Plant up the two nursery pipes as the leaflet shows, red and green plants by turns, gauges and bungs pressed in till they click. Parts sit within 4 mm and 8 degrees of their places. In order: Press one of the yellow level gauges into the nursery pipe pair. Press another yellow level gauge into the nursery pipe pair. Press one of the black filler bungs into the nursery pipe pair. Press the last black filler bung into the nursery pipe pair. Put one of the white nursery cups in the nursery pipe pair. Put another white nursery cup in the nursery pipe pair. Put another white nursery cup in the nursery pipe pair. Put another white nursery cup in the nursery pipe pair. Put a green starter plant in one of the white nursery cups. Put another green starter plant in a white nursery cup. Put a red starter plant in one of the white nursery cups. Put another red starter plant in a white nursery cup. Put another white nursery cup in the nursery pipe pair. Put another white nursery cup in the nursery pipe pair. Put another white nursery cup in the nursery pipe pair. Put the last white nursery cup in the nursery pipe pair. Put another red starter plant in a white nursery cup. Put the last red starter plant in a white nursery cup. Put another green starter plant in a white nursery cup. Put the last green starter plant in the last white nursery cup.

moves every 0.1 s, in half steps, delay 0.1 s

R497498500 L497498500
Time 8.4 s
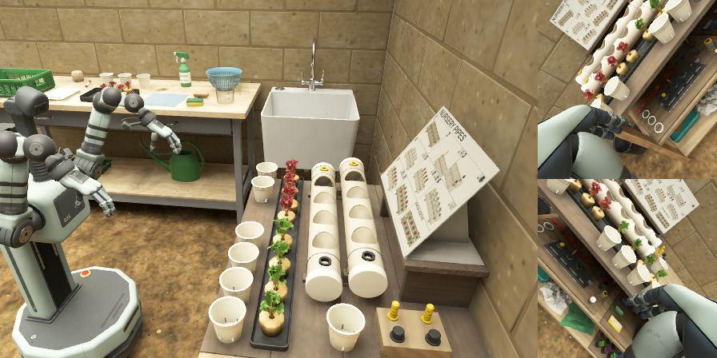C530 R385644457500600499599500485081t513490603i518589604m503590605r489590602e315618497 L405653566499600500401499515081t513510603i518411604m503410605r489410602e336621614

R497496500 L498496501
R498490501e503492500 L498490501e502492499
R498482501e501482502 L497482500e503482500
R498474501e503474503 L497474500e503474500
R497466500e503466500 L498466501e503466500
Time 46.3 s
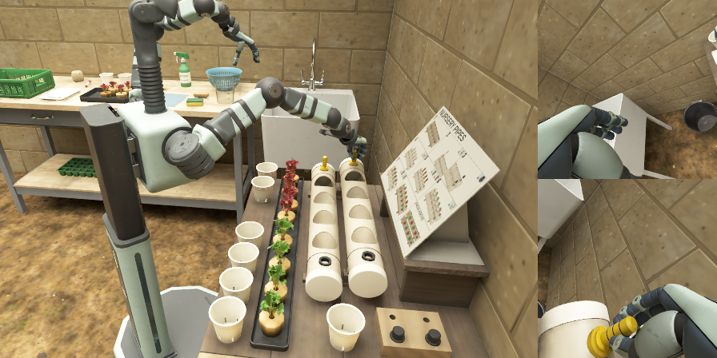C530 R585657565512598515577481561007t511529604i519550605m503547605r490544602e503583521 L481580611499600500417499444081t513510603i518411604m503410605r489410602e398549599

hold
hold
R498498501500500503500
R498492501
R498492501
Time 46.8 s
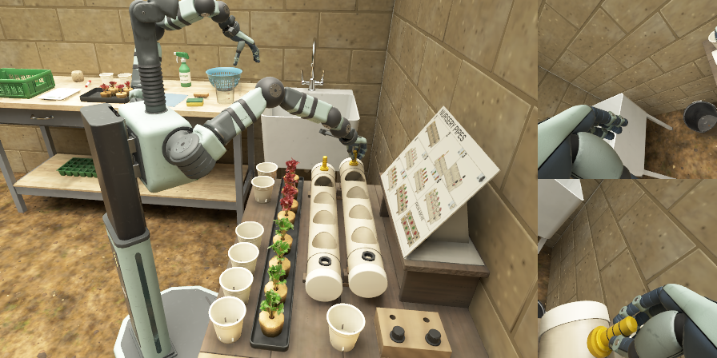C530 R585657565511598515577482561007t511530603i519551606m503548605r490544602e502582521 L481580611500600500417499444081t513510603i518411604m503410605r489410602e398548599

hold
hold
R498492501
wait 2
R498496501t502513495i498492497m500497498
Rt499500500i500499500m500499500
R498494501t500499500i500501500m500501500r500501500
R498490501
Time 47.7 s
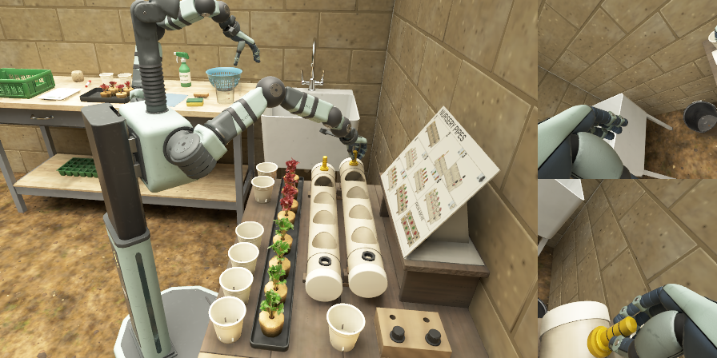C530 R585657565510598515577483561009t510529604i519551606m503548605r490544602e502582520 L481580611499600500417499444081t513510603i518411604m503410605r489410602e398548599

R497484500t501500500i500501500m500501500r500502500
R497478500i500501500m500501500r500502500
R497464500t501497500i500505500m500506500r500506500
R499450498t502493499i499507499m501511499r500508499
R497446497t502488499i499510499m501513499r500512500
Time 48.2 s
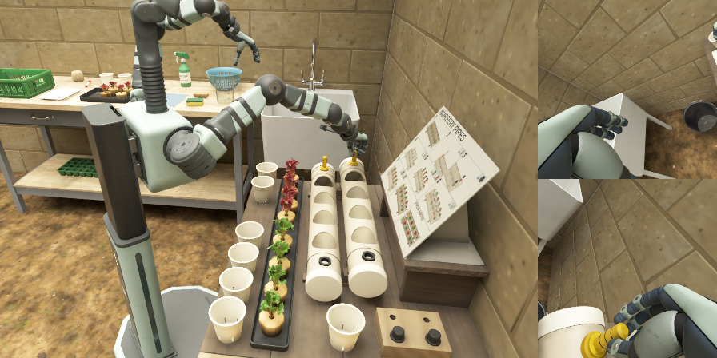C530 R585653566511598515577482561014t510525604i520554606m503551606r490547602e501580520 L481580611499600500417499444081t513510603i518411604m503410605r489410602e398548599

R497454497t502488500i499511500m500512500r500514500
R497472497t501489501i499511501m500511501r500516500
Rt500490501i499511500m500510500r500515500 L499500498
Rm500508500r500511500
Rt500495500
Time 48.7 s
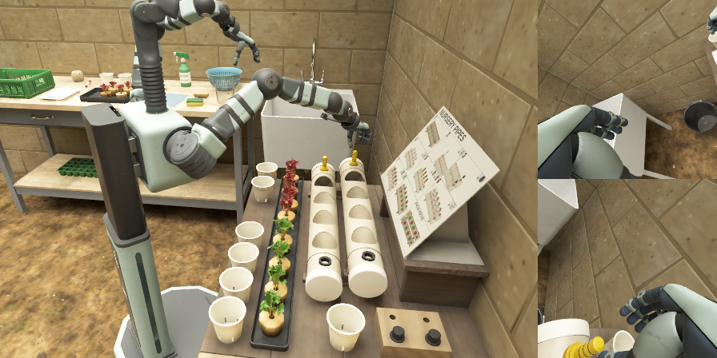C530 R585643565511598515577482561047t513510604i518570606m503569605r490568602e499576518 L481580611499600500417499444081t513510603i518411604m503410605r489410602e398548599

Rm500502500
hold
hold
R497498497
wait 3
B498497500
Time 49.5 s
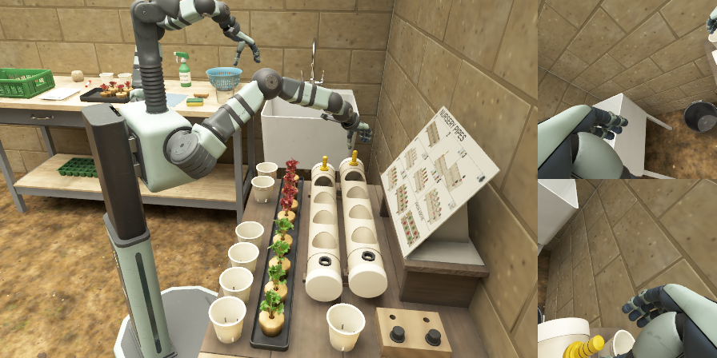C530 R585643565511598515577482561056t512505604i518574605m503574605r490574602e500576518 L481580611499600500417499444081t513510603i518411604m503410605r489410602e398548599

B491490499
B481479498
B472468496
B466460495
B462455495
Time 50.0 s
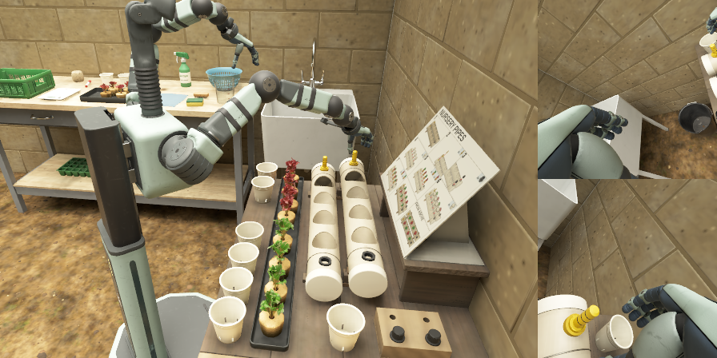C530 R583643551511598515578482560056t512505604i518574605m503574605r490574602e498575507 L480580598500600499417499444081t513510603i518411604m503410605r489410602e397548588

B460454495
B462456495
B467461496
B474470497
B482480498
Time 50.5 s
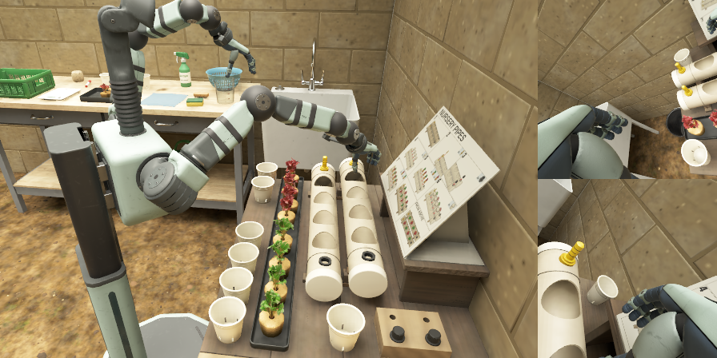C530 R581643517511598515579482559056t512505604i518574605m503574605r490574602e495576475 L478580565499600500416500446081t513510603i518411604m503410605r489410602e395548558

B492491499
hold
hold
hold
hold
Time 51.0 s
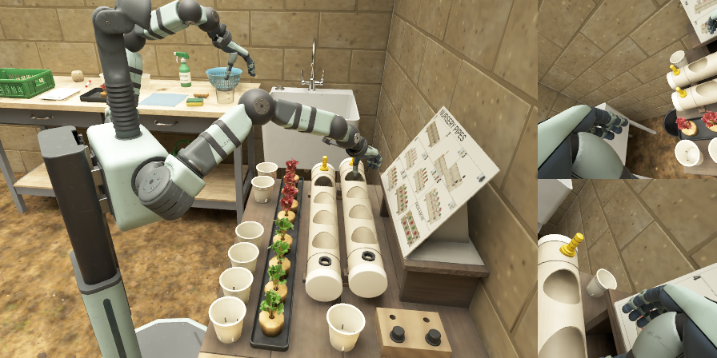C530 R580644514511598515579483559056t512505604i518574605m503574605r490574602e494576468 L478581563499600499416499446081t513510603i518411604m503410605r489410602e394549552

hold
hold
hold
hold
hold
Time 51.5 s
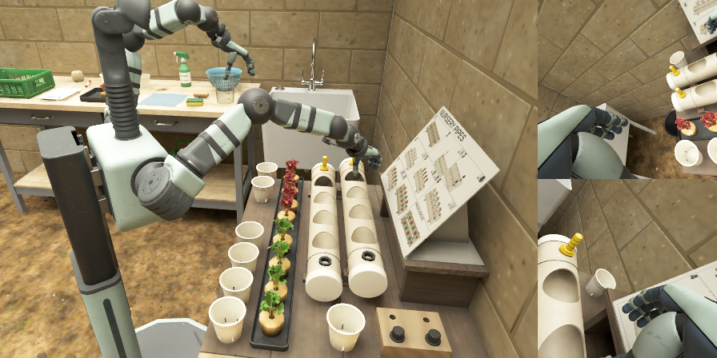C530 R580643512511598515579482559056t512505604i518574605m503574605r490574602e493575468 L478580561499600500416499446081t513510603i518411604m503410605r489410602e394548552

hold
R497484466500504500500
R495474433498510501500
R495478406498514504500
R496488395498514504500
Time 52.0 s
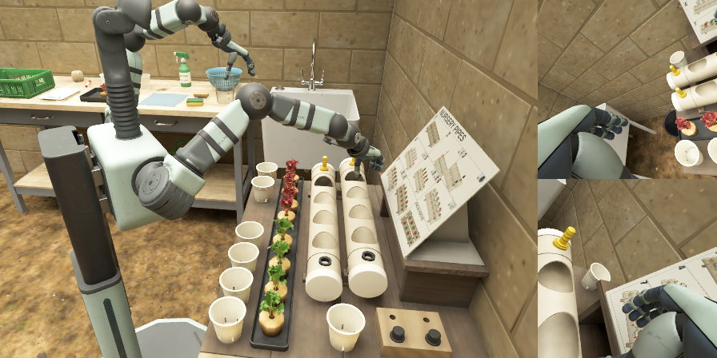C530 R580640504511598514582483555056t513505604i518574605m503574605r490574602e492572466 L478580562499600500416499446081t513510603i518411604m503410605r489410602e394548552

R497494389497516503500
R496498392497516503500
R495500390497516505500
R497500389497516505500
R497502389497516503500
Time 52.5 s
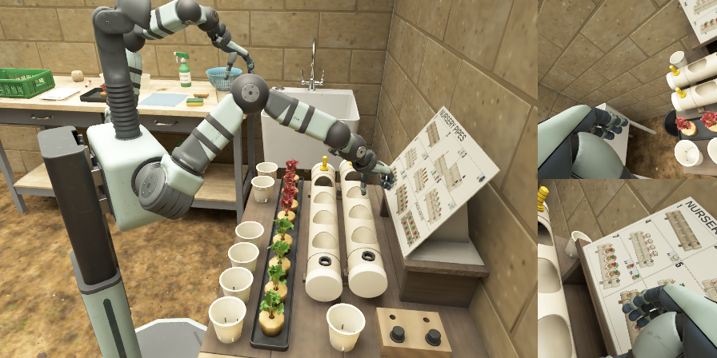C530 R579640475509599510589488543056t513505604i518574605m503574605r490574602e490564456 L478580562499600500416499446081t513510603i518411604m503410605r489410602e394548552

R495504390497516503500
R496506392498516504500
R498508393498516504500
R496510392497516503500e512504465
R496512392497516503500
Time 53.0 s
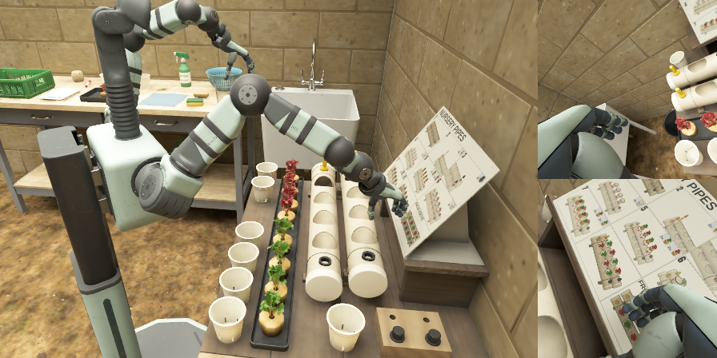C530 R578642445507600507595491530056t513505604i518574605m503574605r490574602e492561444 L478580561499600500416499446081t513510603i518411604m503410605r489410602e394548552

R495516393495516504500
R496520395497516505500
R496526398498516504500
R498532396497516503500
R497538399497516503500
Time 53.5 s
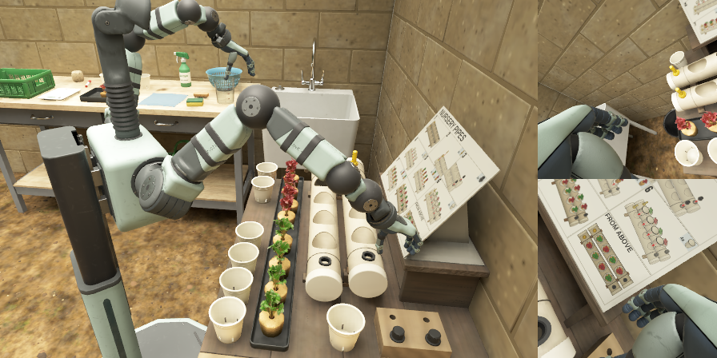C530 R577648417504600503599495515056t513505604i518574605m503574605r490574602e496564433 L478580561499600500416499446081t513510603i518411604m503410605r489410602e394548552

R497546405497514503500
R496558413498512501500
R497568420498512501500
R499576440498510501500
R497576460498506501500
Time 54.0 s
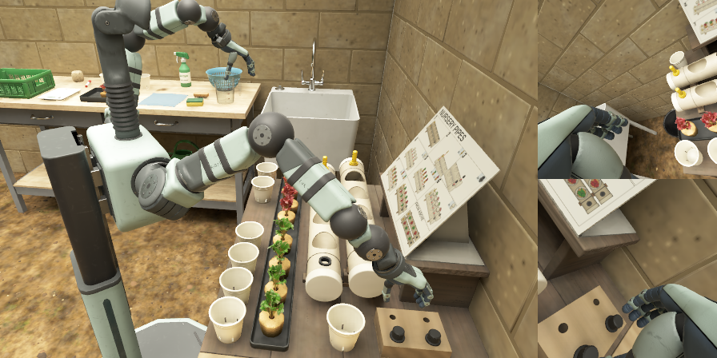C530 R577664393502600501600498503056t512505604i518574605m503574605r490574602e502573419 L478580561499600500416499446081t513510603i518411604m503410605r489410602e394549552

R496564480498504501500
R496546493
R496524498
R497506500
hold
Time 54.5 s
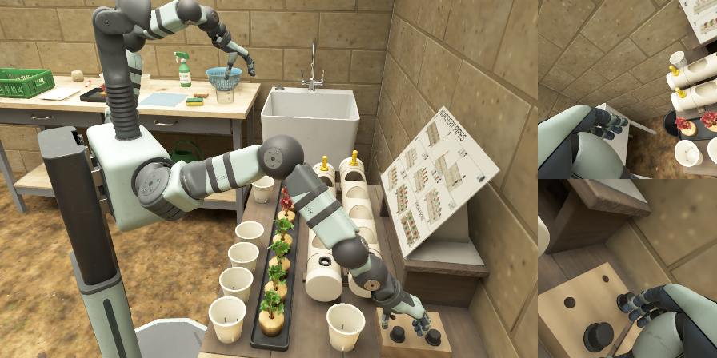C530 R577677388501600501600499501056t513505604i518574605m503574605r490574602e507583415 L478580561499600500416499446081t513510603i518411604m503410605r489410602e394549552

hold
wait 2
R497498503
R498496504
hold
hold
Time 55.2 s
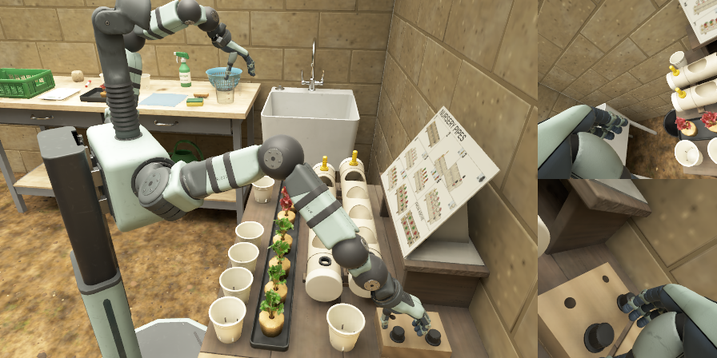C530 R577677389501600501600499501056t513505604i518574605m503574605r490574602e507583415 L478580561499600500416499446081t513510603i518411604m503411605r489410602e394549552

hold
R497510503t500504500i500496500m500496500r500497500
R498524504t500508500i500492500m500493500r500493500
R500530503t500511500i500489500m500490500r500490500
R498526501t500511500i500489500m500489500r500489500
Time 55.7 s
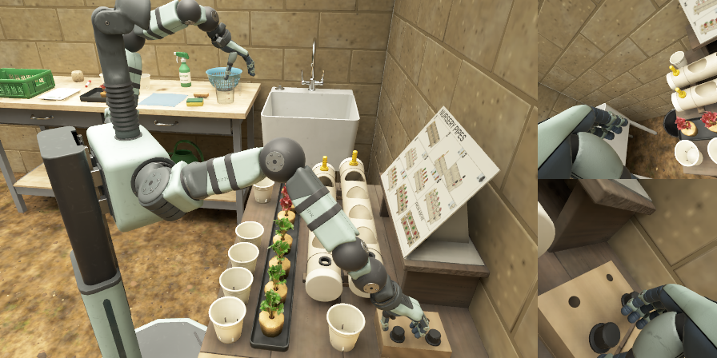C530 R577680389501600500600499501046t513510604i518568605m504569605r490570602e508585415 L478580561499600500416499446081t513510603i518411604m503410605r489410602e394549552

R497520503t500511500i500489500m500489500r500489500
R497512503t500510500i500489500m500489500r500489500
R497504500t500510500i500490500m500489500r500489500
Rt500504500i500499500m500495500r500494500
Rt500503499i500497499m500500499r500495500
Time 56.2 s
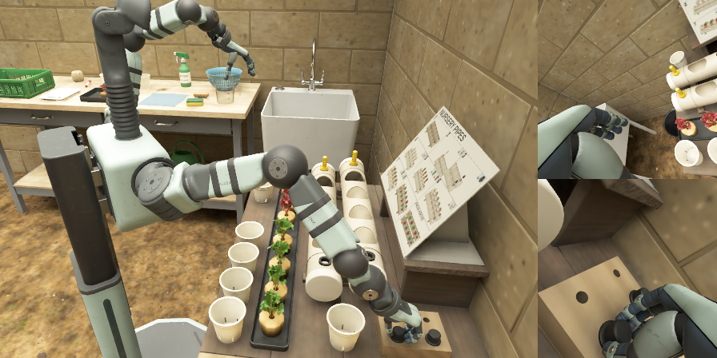C530 R577684389501600500600499501021t512521605i518555606m503554606r490553603e510588414 L478580561499600500416499446081t513510603i518411604m503410605r489410602e394549552

Rt501510497i500494498m500499498
Rt501513496i499492498m500497498
hold
Rt501512497i499491498m500496499r500499500
Rt501512497i500490497m500495499
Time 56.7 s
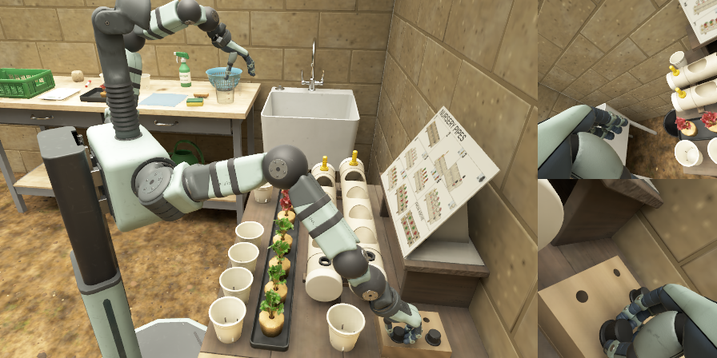C530 R577684389501600500600499501020t513523604i517556606m503555605r490549602e510588414 L478580561499600500416499446081t513510603i518411604m503411605r489410602e394549552

R496492501t501513497
R496464501t501513496
R495432504t501514496
R486410515
R475404529499498498500t501515496i499490497
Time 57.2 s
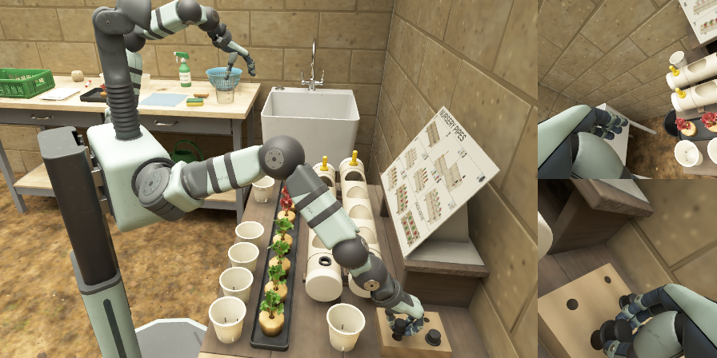C530 R577675390501600501600499501019t513523604i518555605m503554605r490549602e508583415 L478580561499600500416499446081t513510603i518411604m503410605r489410602e394549552

R461416547499496498500
R452432560500494500500
R442450571500494500500t502516495i499489497m501495498e460444564
R438466578500494500500t502517495
R436478582500494500500
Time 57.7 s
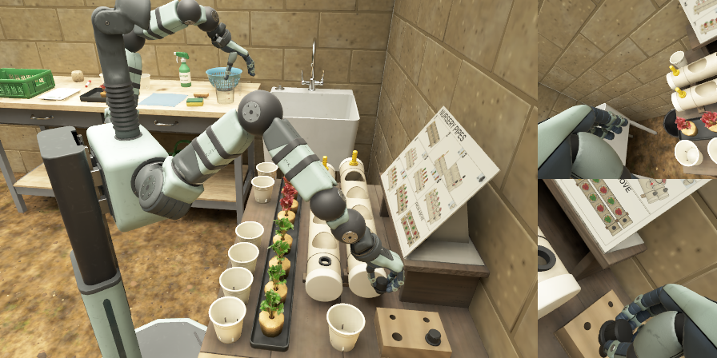C530 R566657405502600500600498505019t512523604i518555606m503554605r490549602e497565428 L478580561499600500416499446081t513510603i518411604m503410605r489410602e394548552

R434486583501494502500
R434494583501494502500
R436500582500494500500
R437508581498492501500
R441516575
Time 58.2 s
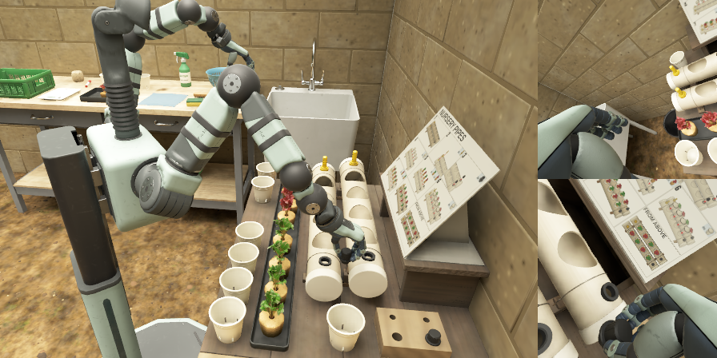C530 R549655427502600501599498511019t513523604i518555606m503554605r490549602e486556444 L478580561499600500416499446081t513510603i518411604m503410605r489410602e394548552

R456528556500496500500
R472536535500496500500
R485526516501498502500
hold
hold
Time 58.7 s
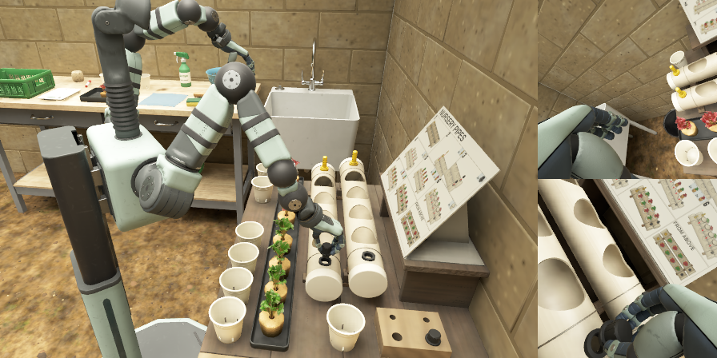C530 R541662438502600501599498514019t513523604i518555606m503554605r490549602e483557454 L478580562499600500416499446081t513510603i518411604m503410605r489410602e394548552

hold
R499506496501500502500t501515496
R499514493504498502500t501513496i499491497m500496498
R499516493t501511497
R499516496t501510498i500492498m500497499
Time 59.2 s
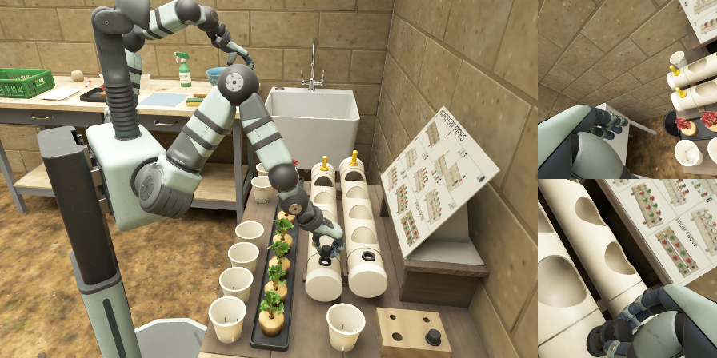C530 R541664437500600502599499515019t512522604i517555606m503554605r490549602e485558452 L478580562499600500416499446081t513510603i518411604m503410605r489410602e394548552

R497514500t501509498i500493498
R497512500
R497508500t500509498i499494498m500498499
R497506500t500508498
hold
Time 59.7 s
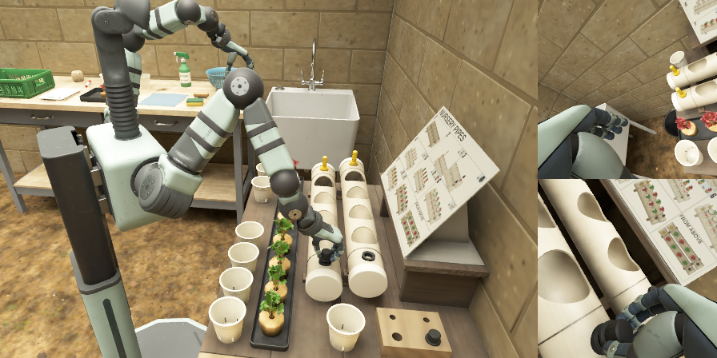C530 R541666437501600503599499515020t512522604i517555605m503554605r490549602e488560451 L477580562500600500416499446081t513510603i518411604m503410605r489410602e394548552

Ri500494499
Rt501511498i500493499
R496508498t502519495i500488497m501495499
R496514498t503528490i499483494m501492498
R499516498t503527489i499482493m501492497e513514509
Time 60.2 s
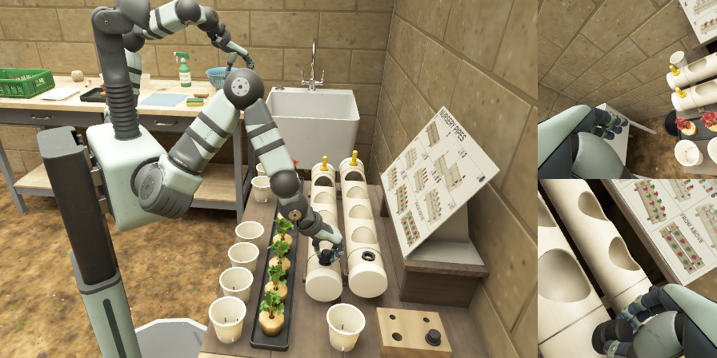C530 R541667437501600502599499515019t512523604i518555606m503554605r490549602e488560451 L477580562499600500416499446081t513510603i518411604m503410605r489410602e394548552

R497516500t503527489i499481493m500490496r500499500
R497518500
R497522500
R497526500
R497530500
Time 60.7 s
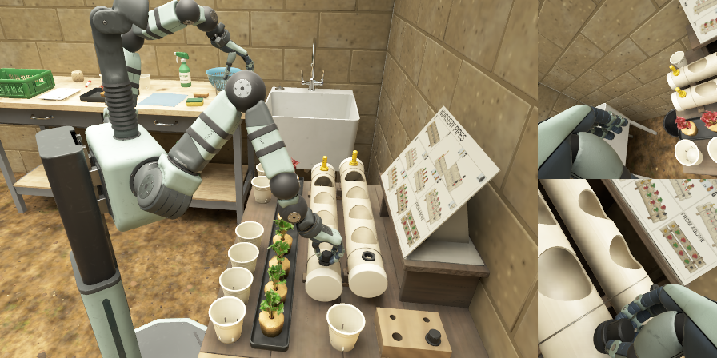C530 R541668437502600503599498515017t511524604i519554606m502553605r490548602e490562452 L477580562500600500416499446081t513510603i518411604m503410605r489410602e394548552

R499528498
R497532497
R503502497501500502500
R500502497500500503500
hold
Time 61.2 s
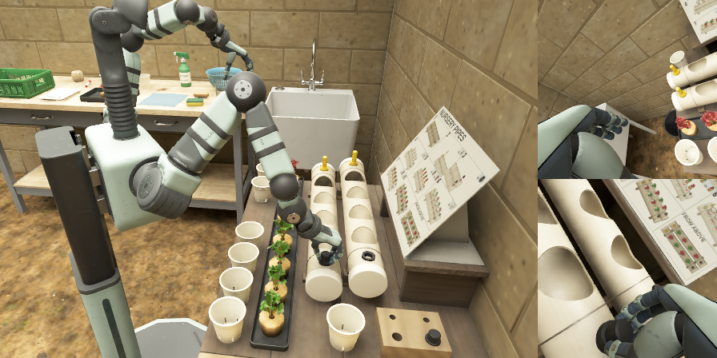C530 R541669437502600503599498515018t512522604i519553605m502552604r490548602e490562452 L477580562500600499416499446081t513510603i518411604m503410605r489410602e394549552

Rt504530489i498485494m501494498
hold
hold
R497498497500500503500
R497494497
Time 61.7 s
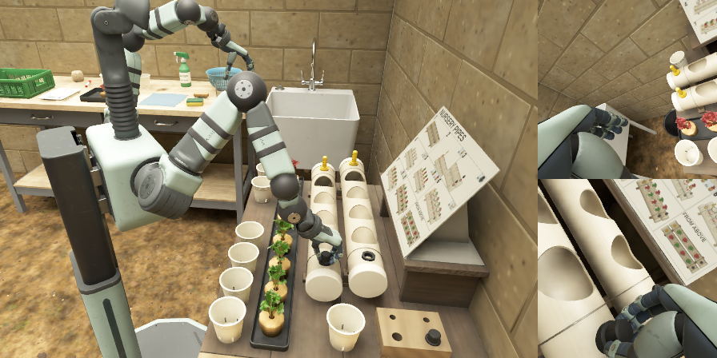C530 R541669437502600502599498515018t512523604i518554605m503552605r490548602e490562452 L477580562500600500416499446081t513510603i518411604m503410605r489410602e394548552

R500494497
Rt504528489i499482494m501491497
hold
hold
hold
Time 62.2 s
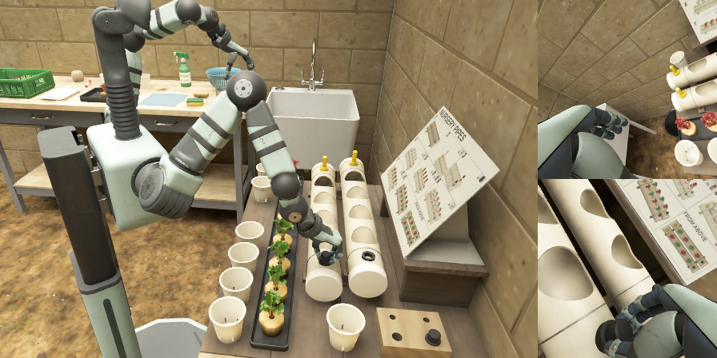C530 R541668437500600502599499515018t512523604i518554606m503553606r490548602e489561452 L478580562499600500416499446081t513510603i518411604m503410605r489410602e394548551

R499498498t501515496i499491497m500495498
R499500498t499500500i500501500m499500500
R499496498t500499500m500501500r500501500
R497492497i500501500
R497488497i500501500m501501500r500502500
R499480498t500500499m500502500r500502500
R506462492500502500500t500496500i500504500m500505500r500506500
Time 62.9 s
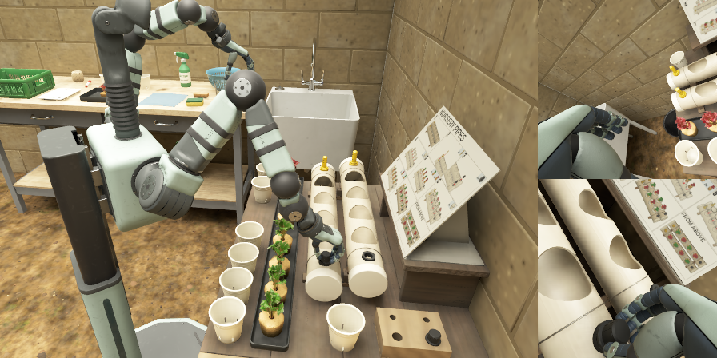C530 R541667437501600502599499515022t512521605i518557606m503554606r490549602e488561452 L478580561499600500416499446081t513510603i518411604m503411605r489410602e394548552

R520448480500506500500t501493499i500507499m500508499r500512500
R543452461500510500500t501491500i500509499m500510499
R561468442500512500500t501491500i500509499m500511500r500512500
R572486433500514500500t500490500i499510500m500511500r500513500
R576496432500516500500t500493500i499508500m501508500r500512500
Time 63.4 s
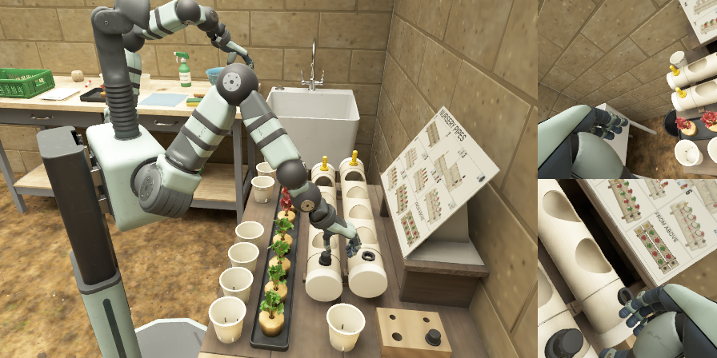C530 R550657429501600502600499508041t512512604i518566605m503565605r490562603e486557447 L477580562500600500416499446081t513510603i518411604m503411605r489410602e394548552

R576500432500516500500
R575502430497516500500i500502500
R575504430499516498500m500501500
R573506432499516498500
R573512432499514498500
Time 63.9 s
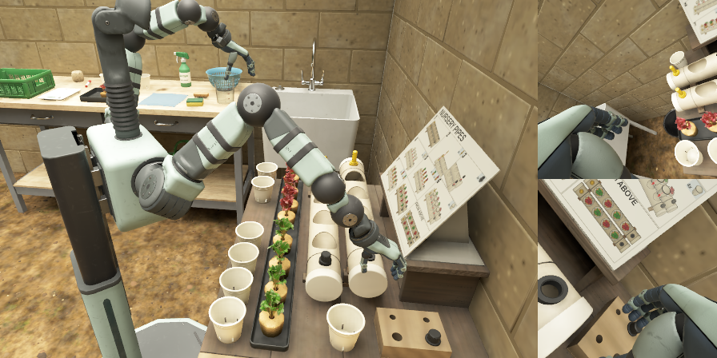C530 R570658410500600501600500494056t512505604i517574605m504573605r490574603e497565436 L478580561499600500416499446081t513510603i518411604m503410605r489410602e394548552

R573518434499514498500
R571526436499516498500
R570534440499514498500
R561546448499512498500
R548556458499510498500
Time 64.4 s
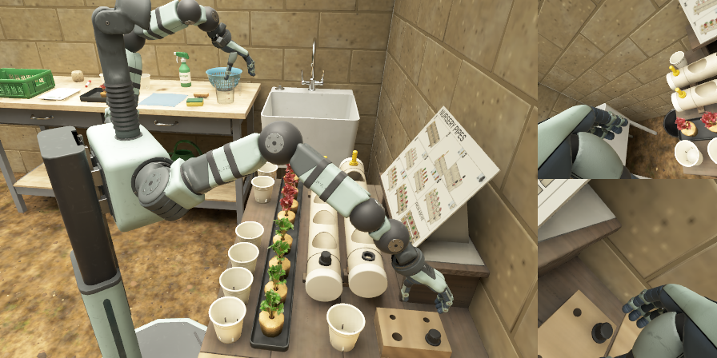C530 R590664393500600500598500480056t512505604i517574605m504574605r490574603e508582423 L478580561499600500416499446081t513510603i518411604m503410605r489410602e394548552

R529556472
R512546487500502497500
R502526499502502499500
R497506503
hold
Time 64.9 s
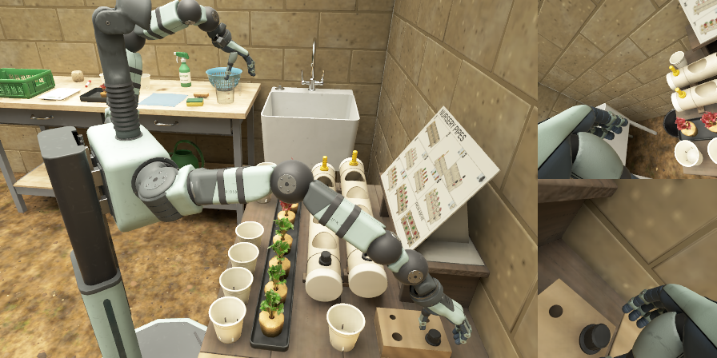C530 R597677385501600500597500475056t512505604i517574605m504574605r490574603e513598416 L478580561499600500416499446081t513510603i518411604m503410605r489410602e394548552

hold
R497502505499498498500t500503500i500498500m500498500r500499500
R497508508t500507500i500495500m500495500r500496500
R497522508t500510500i500492500m500492500r500492500
R497532505t500511500i500490500m500490500r500490500
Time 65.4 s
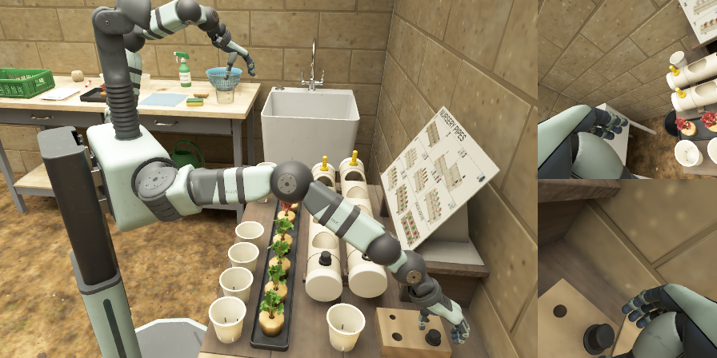C530 R597678386501600500597499476052t512508604i517572605m504572605r490572603e513598416 L478580561499600500416499446081t513510603i518411604m503411605r489410602e394548552

R496530501t500511500i500489500m500489500r500489500
R497520500t500510500i500489500m500488500r500489500
R496508501t500509500i500489500m500488500r500489500
R496502501t500509500i500495500m500495500r500494499
Rt500501499i500499499m500499499r500495499
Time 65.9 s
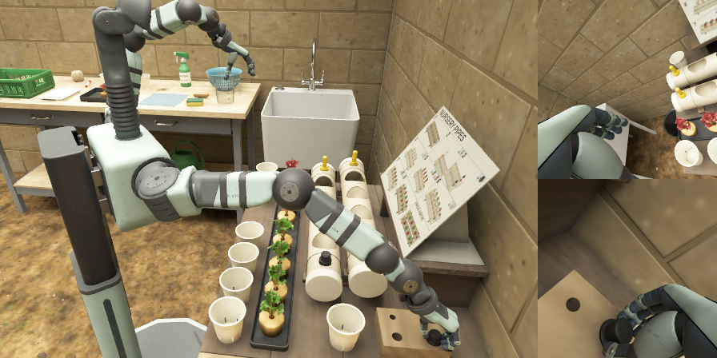C530 R597684387501600500597499476022t512521605i517557606m504556606r490556603e514603416 L478580561499600500416499446081t513510603i518411604m503411605r489410602e394548552

Rt501508497i500496498m500498498
Rt502514495i500492497m500495497r500498500
Rt501511497i500494498m500496498
Ri500494499r500499500
Rm500495499
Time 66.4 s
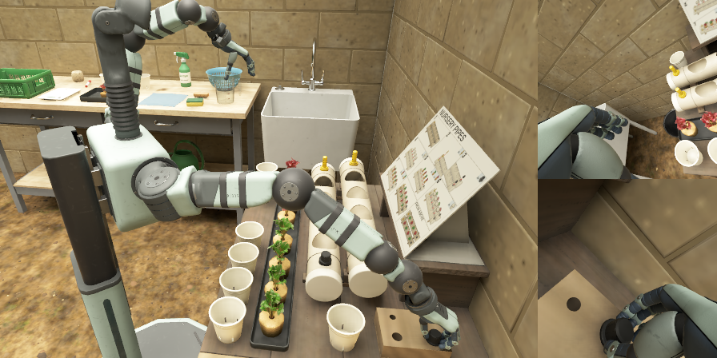C530 R597685387501600500597499476021t513523604i518556605m503556605r490551602e514603416 L478580561499600500416499446081t513510603i518411604m503410605r489410602e394548552

R497490500
R497460503
R497424505t501510498i499492498r500499500
R487396516499498498500
R477392528499496498500e478418532
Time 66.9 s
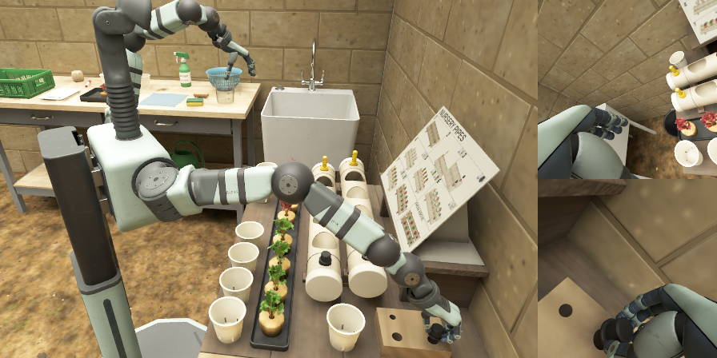C530 R597677387501600500597499476020t513523604i518556605m503554605r490550602e513597417 L478580561499600500416499446081t513510603i518411604m503410605r489410602e394548552

R465400549500492500500t501512497i499491498e471418546
R456416565500490500500t501513496
R448438577500488500500t501515496i500489497m501496499
R441456588498486501500
R438472593498484501500
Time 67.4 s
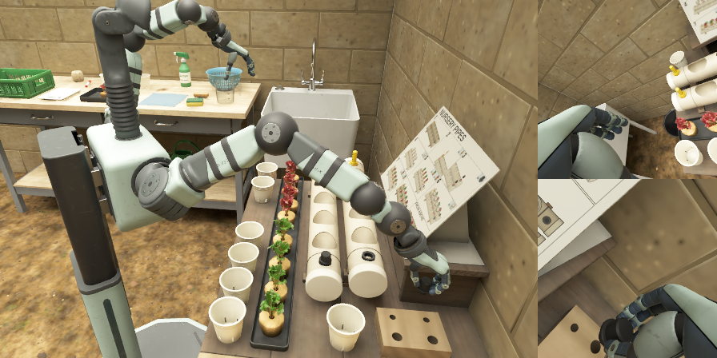C530 R589654401502600500599498483019t512523604i518556606m503554605r490550602e504574430 L478580561499600500416499446081t513510603i518411604m503410605r489410602e394549552

R438484596500484500500t502513496i499490497
R438496596500484500500t502512497i499491497m500496499
R439504592500486500500t502510498m500497499
R451516574501488502500i499492498
R465524554501492502500t501511497
